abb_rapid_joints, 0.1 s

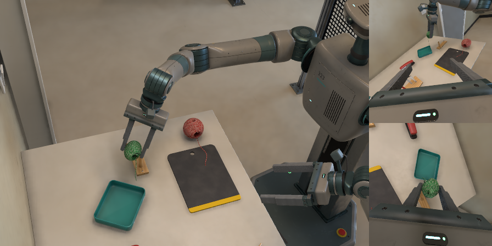R joints 88 17 -60 65 -118 96 -8, 835 -125 175, 38 8 -92, 71 -66 24, 55. L joints 48 52 -7 130 -94 79 0, 564 232 268, 59 -66 -46, -79 -59 -16, 128. Torso joints 611. Camera 1216 759 1344, -37 -57 -73, -87 49 6
T_ROB_R: MoveAbsJ [87.8,17.1,-59.6,65.5,-117.7,95.6,-8.4], vmax, fine, tool0;
T_ROB_R: g_MoveTo 54.7;
T_ROB_L: MoveAbsJ [48.1,52.5,-7.3,130.2,-93.7,79.3,-0.4], vmax, fine, tool0;
T_ROB_L: g_MoveTo 128.0;
Set_torso [611.4];

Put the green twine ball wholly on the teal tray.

T_ROB_R: MoveAbsJ [91.2,7.8,-61.7,46.8,-120.9,88.1,-14.6], vmax, fine, tool0;
T_ROB_R: g_MoveTo 51.1;
T_ROB_L: MoveAbsJ [48.0,52.5,-7.2,130.2,-93.6,79.2,-0.4], vmax, fine, tool0;
